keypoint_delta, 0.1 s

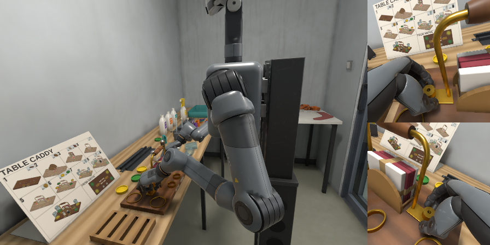R -111 495 928, -9 94 -34, -100 -7 6, 30, tips 17 23 123, 26 70 124, 6 70 124, -13 40 63. L -180 493 710, -10 94 34, 99 6 11, 30, tips 17 -24 123, 26 -70 124, 6 -70 124, -13 -40 62. Base. Camera 545, -2 27 96, 100 6 0

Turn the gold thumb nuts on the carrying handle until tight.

R487499505520499510533501483t500505500i500497500m500496500r500500503 L512500506467500501487501477t500495500i500504500m500504500r500500505
